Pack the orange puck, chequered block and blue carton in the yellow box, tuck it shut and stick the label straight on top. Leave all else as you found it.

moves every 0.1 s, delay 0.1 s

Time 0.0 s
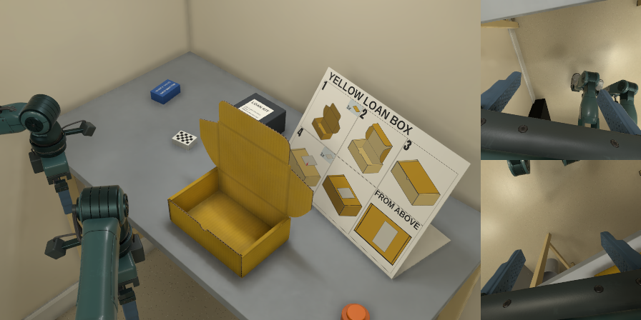C542 R448705390501600500461500592110e452664316 L401721467500600500540500408110e329688470

hold
B502502500
B508506501
B517512502
B525517503
B532522503
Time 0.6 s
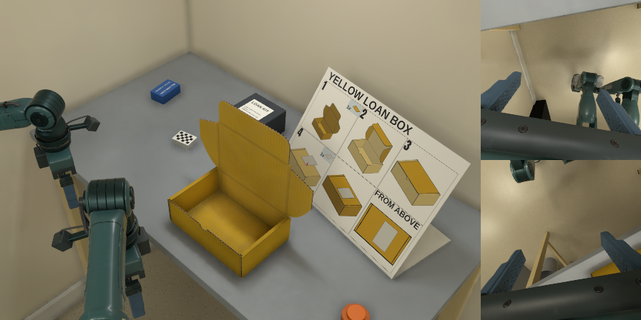C542 R451705398501600500460500592110e456664323 L405721474500600500540500408110e333688477

B538527504
B543531504
B546533505
B548535505
B549535505
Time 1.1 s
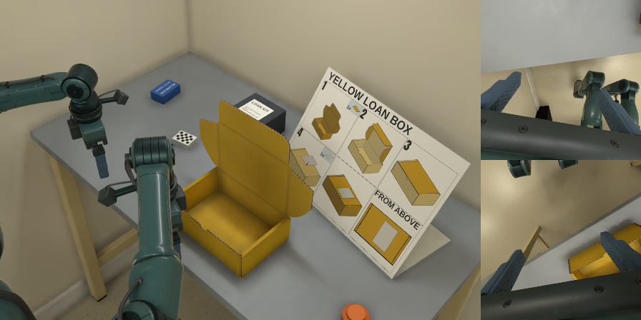C542 R467705428501600500459500591110e471664350 L419721503500600500542500409110e345688502

B548535505
B546533505
B543531504
B539527504
B533523504
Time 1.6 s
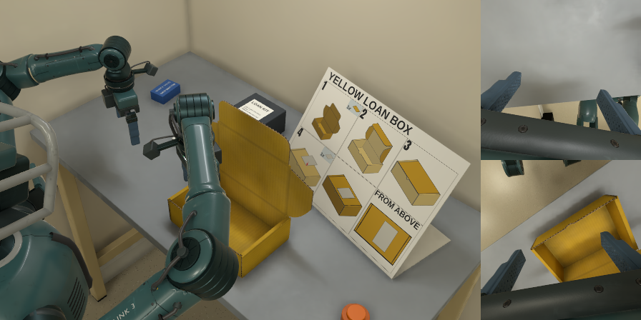C542 R480705453501600500457501590110e487664378 L431721527500600500543500410110e358688528

B526519503
B519514502
B511508501
hold
hold
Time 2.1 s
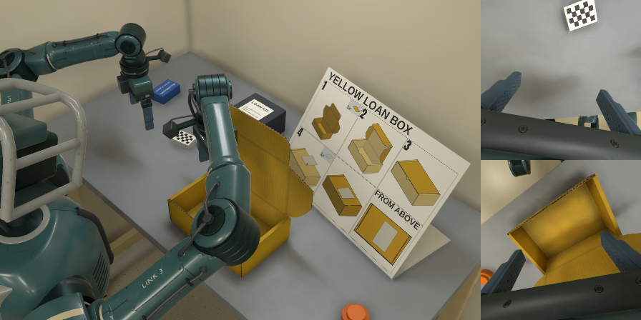C542 R485705463501600500456501590110e492664389 L435721537500600500544500410110e363688537

hold
hold
hold
hold
R507502494500500499471 L501500509501498499465
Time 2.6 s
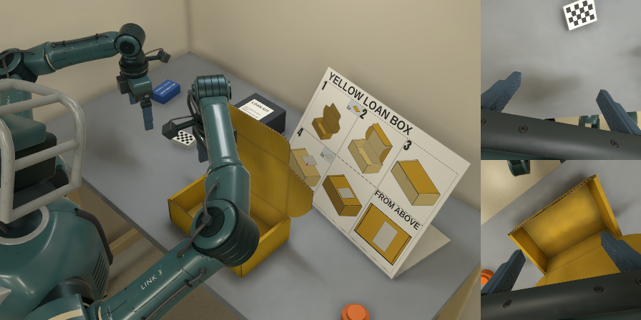C542 R485705463501600500456500590110e492664389 L435721537500600500544500410110e363688537

R516505487501499499500 L502501519501496498500e502507502
R526508479502498498500 L503502531502493497500e501508502
R534510472502497497500 L504504542503491497500e501503501
R538511468502497497500 L505503549504490496500
R540511468502497497500 L506503551505489496500
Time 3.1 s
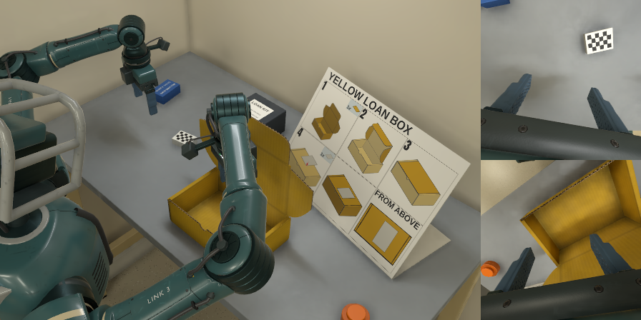C542 R502710449506600504453499588081e499667374 L437723558506600506558501418075e363690538

R540512467502497496500 L505503552505489495500
R540511467502498496500 L505503552504489495500
R540511467502498496500e505510466 L505503552504488495500
R540512467502497496500e503510467 L506503552505488496500
R540511467502497496500e502512469 L505502553505489496500e521499503
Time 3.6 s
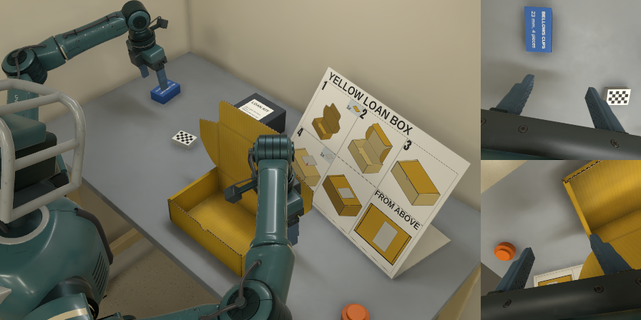C542 R522716433512599508448499586081e503674354 L439724584512598514573501431075e370687539

R541511467502497496500 L505504551505490495500
R541511467502497496500 L504515541504491496500
R540511468502498497500 L503522529503494497500
R540511467502498496500 L502523515502497498500
R539513468502497496500 L501519505
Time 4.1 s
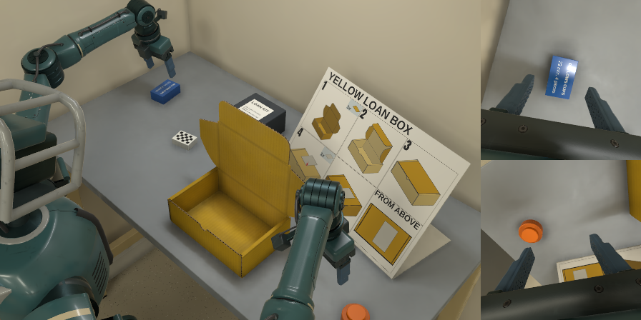C542 R545722414518598513444499583081e504682340 L441732603515597520581500442075e379690540

R532520473502498497500 L501510500
R524527481501499498500 L501503500
R513526490e500509494
R504520497500500499500e499504496
R499510501
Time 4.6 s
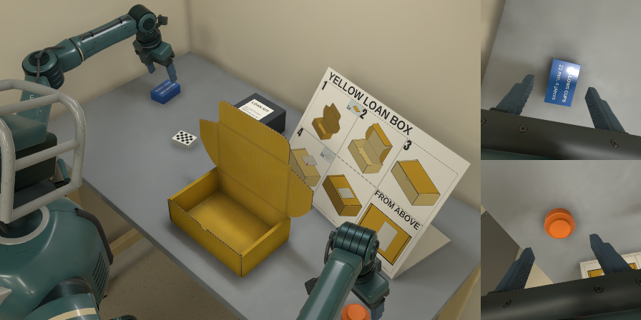C542 R556734406521597515442500581081e503688334 L441735603515597521581500442075e378691540

R499503500
hold
hold
R501509502 L504505502500499500500
R502519502 L508510504500498500500
R502525502 L508516504
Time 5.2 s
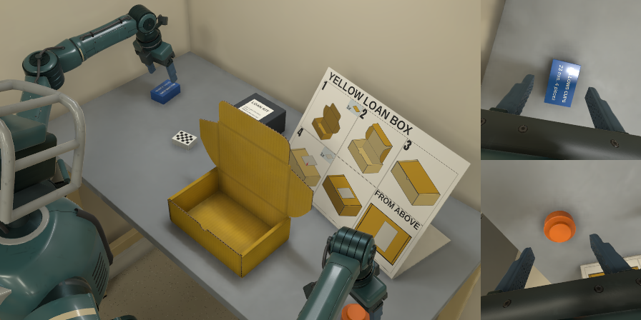C542 R556737406521597515442500581081e504690334 L442737603515597521582500443075e380691540

R500526501 L506519503500499500500
R499523500 L503521502
R500519500500500500460 L501521500e500503501
R500511500500500500460 L499518500
R500503500500500500460 L500513500
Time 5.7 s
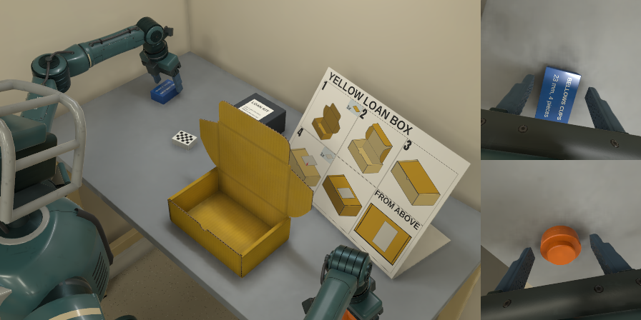C542 R557750406521597515442500581074e505694334 L444747604515597521583500444075e382694541

R500500500500500500460 L500508500
R500499500500500500460
R500499500500500500490
R500499500500500500490 L500499500500500500460
R500500500500500500490 L500500500500500500460
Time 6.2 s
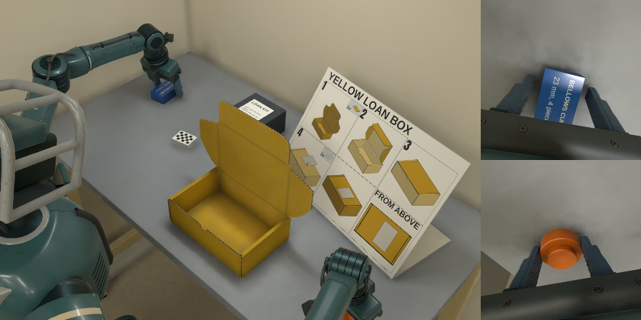C542 R557750406521597515442500581055e505694334 L444750605515597521583500444075e382694541

L500500500500500500460
L500500500500500500460
L500500500500500500460
L500500500500500500490
L500500500500500500490
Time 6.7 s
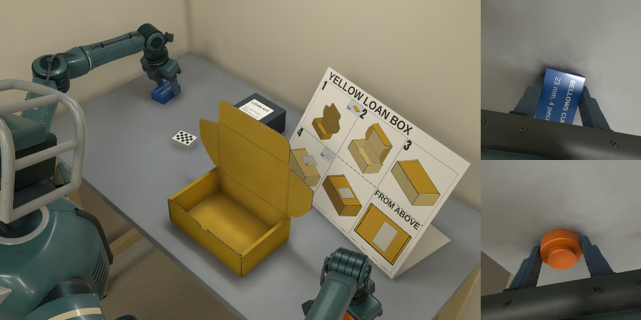C542 R557750406521597515442500581055e505694334 L444750605515597521583500444048e382694541

L500500500500500500490
L500500500500500500490
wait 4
R500490500
R500479500
R501465501
R500455501
R495451505
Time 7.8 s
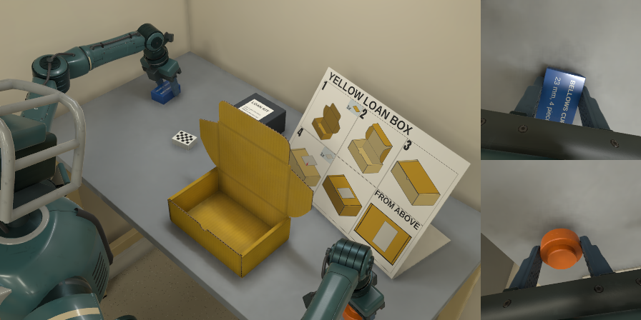C542 R557738406521597515442500581055e504690335 L444750605515597521583500444048e382694541

R487455511500499500500
R474471521500498500500e498483508
R463488529500497500500e499487509
R459497533500496500500e501491512
R458500534500496501500e502492515
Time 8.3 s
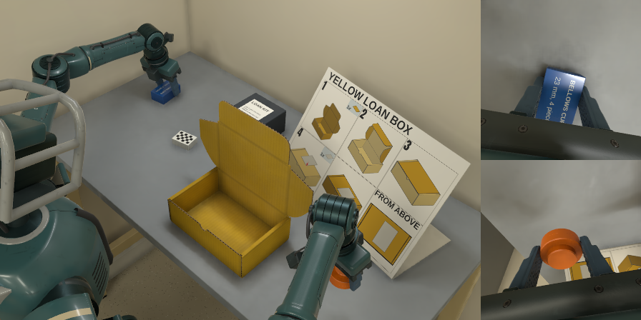C542 R543722417521596516439500579055e503682340 L444750605515597521583500444048e382694541

R457500534500497501500
R457500533500497500500
R458500533500496500500
R458500534500496500500
R458500534500497501500e499489529
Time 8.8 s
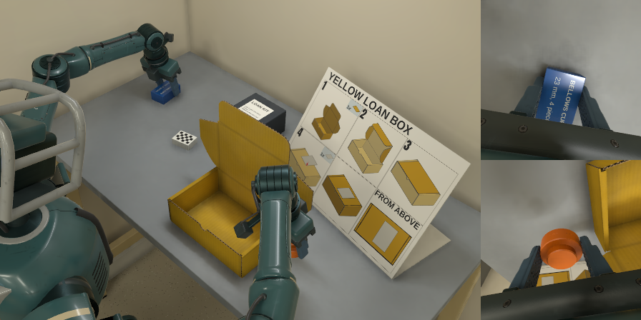C542 R520722435520597517434501575055e505677352 L444750605515597521583500444048e382694541

R458500533501497501500e497489531
R459501533501496500500e497492532
R462505530500496500500e496494533
R474519520
R487532510
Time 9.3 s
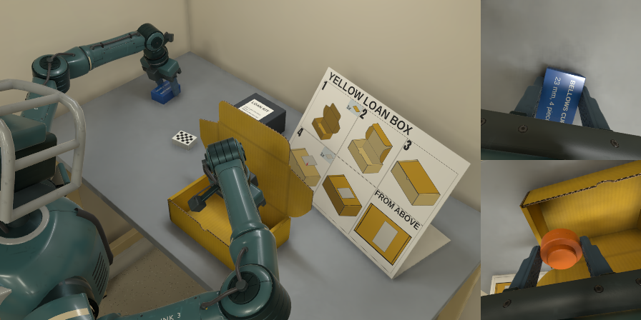C542 R498724453519597518429501571055e503674369 L444750605515597521583500444048e382695541

R495538504
R498538501
R499532500
R500525499
R500519499
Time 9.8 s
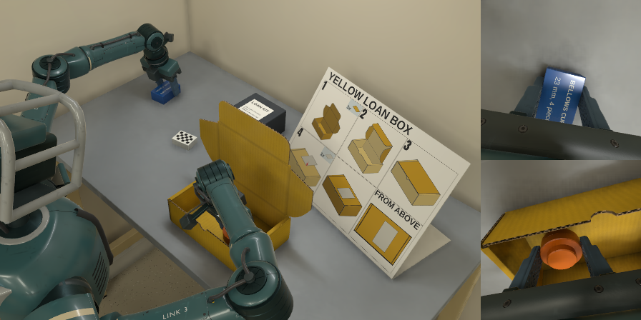C542 R496743454518597518429500571055e506682372 L444750605515597521583500444048e382695541

R500516499
R501508500
R500502500500500500513
R500500500
hold
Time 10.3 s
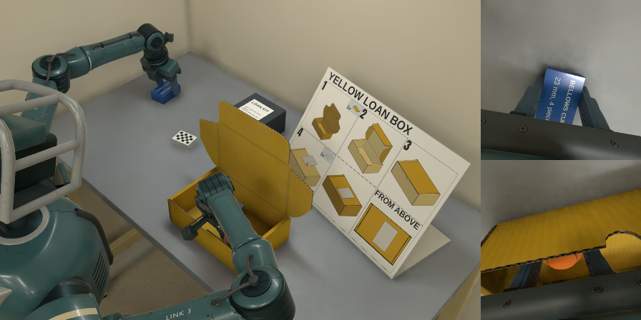C542 R496749454518597518429500571060e506684372 L444750605515597521583500444048e382695541

hold
hold
hold
R500492500
R500482500e497489498
R501470501e495483496
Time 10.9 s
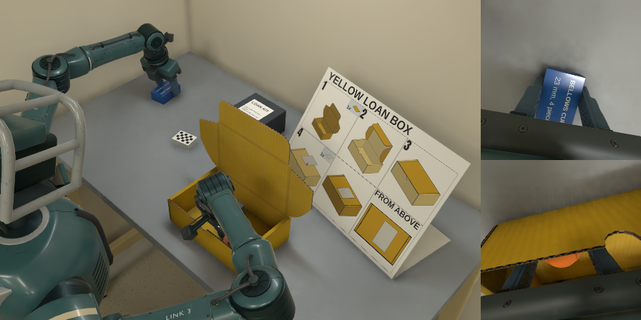C542 R496745454518597518429500571068e506682372 L444750605515597521583500444048e382695541

R501461500
R504457497
R509457492500500500472
R519467482
R528479473
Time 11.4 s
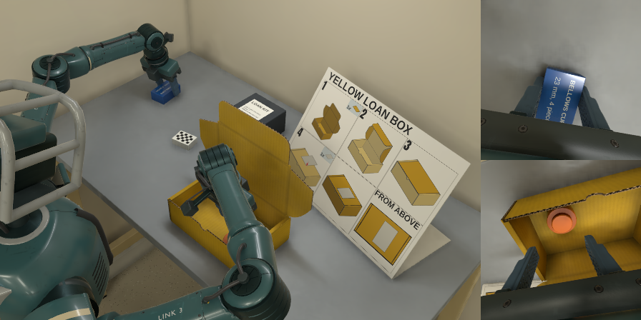C542 R500724450518597518429500571058e504674365 L444750605515597521583500444048e382695541

R532485469
R533486468e499501467
R533486468e497500469
R533487469
R531488470500500500500
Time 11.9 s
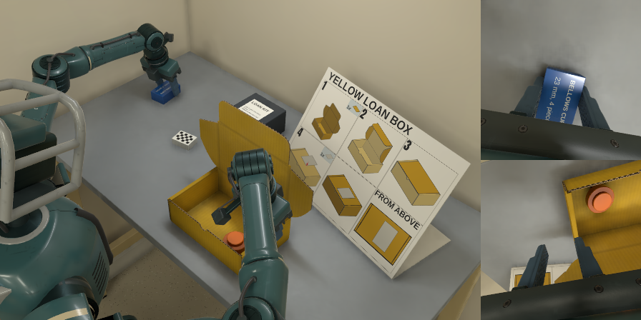C542 R517716434518597519429500571040e503676348 L444750605515597521583500444048e382694541

R529488473
R522491480
R514494487
R506497494
R502499498
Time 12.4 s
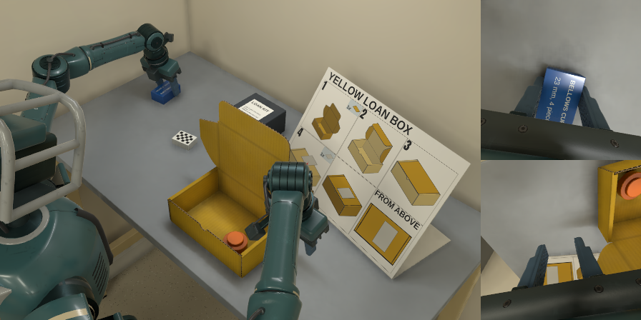C542 R529712423518597519429499571040e502677341 L444750605515597521583500444048e382694541

hold
hold
L500493500
L500484500
L500472500
L500464500
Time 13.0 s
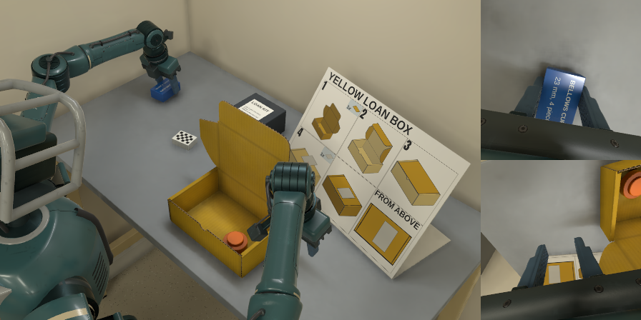C542 R529711423518597518429500571040e502677341 L444745605515597521583499444048e382693541

L501458499
L502457496e507482496
L507464485
L513474474
L516487468
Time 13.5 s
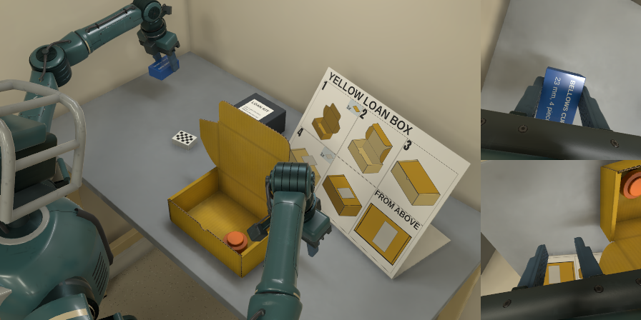C542 R529712423518597518429500571040e502677341 L447724600515596522583500444048e383685539

L515497468
L511501475
L508500483
L504500492
hold
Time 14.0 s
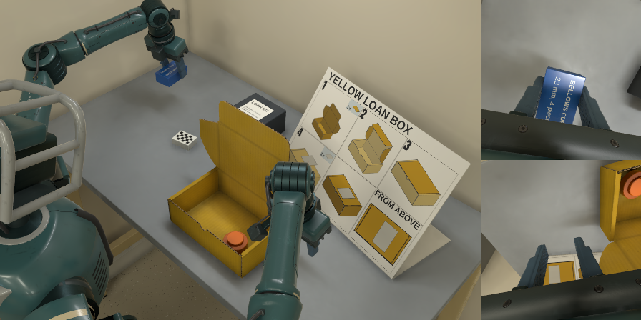C542 R529711423518597518429500571040e502677341 L453722587515597521583500444048e381685539

L500500500
hold
B499499501
B497496507
B494489518
B490482530
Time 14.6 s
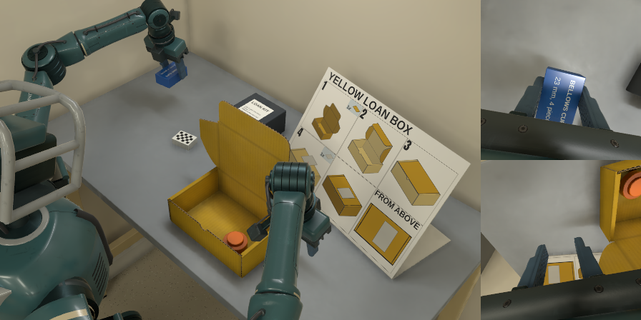C542 R528712423518597519428500570040e504677341 L450722586514597521584500445048e377685536

B486475540
B483471548
B482468553
B482467554
B483468552
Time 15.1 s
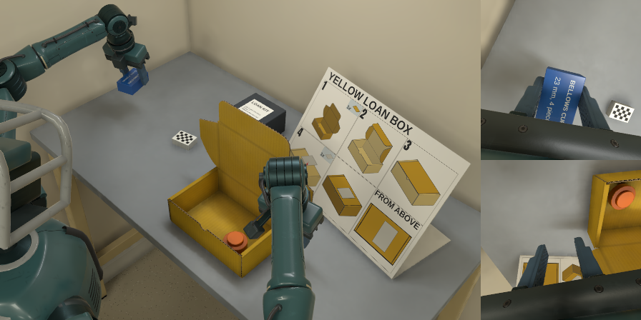C542 R523711428514597521417500556040e514677344 L418722575511597524592499460048e354685512

L501500500500500501500 B485471547
B487476539
B490483529
B494491517
hold
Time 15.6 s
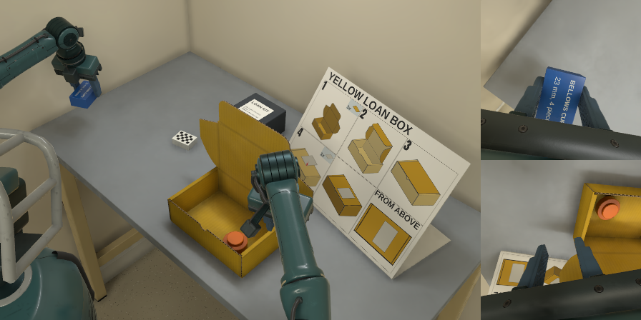C542 R518711432511597523410500543040e521677346 L393722561506597525597500474048e340685492

hold
L500500500
hold
hold
hold
R498500494 L507500494500501500500
